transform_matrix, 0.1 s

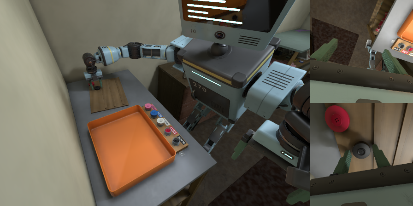R 526 -623 27, -1 0 -100, -99 16 1, 52. L 461 363 299, 0 1 -100, 0 -100 -1, 110. Base. Camera 748 319 628, -48 -59 -65, -78 62 3
right matrix: -0.161 -0.987 -0.007 0.526 -0.987 0.161 -0.005 -0.623 0.006 0.006 -1.000 0.027; gripper: 0.052
left matrix: 1.000 0.001 0.001 0.461 0.001 -1.000 0.006 0.363 0.001 -0.006 -1.000 0.299; gripper: 0.110
base: 0.000 0.000 0.000

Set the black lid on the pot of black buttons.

right matrix: -0.161 -0.987 -0.007 0.527 -0.987 0.161 -0.005 -0.622 0.006 0.006 -1.000 0.027; gripper: 0.030
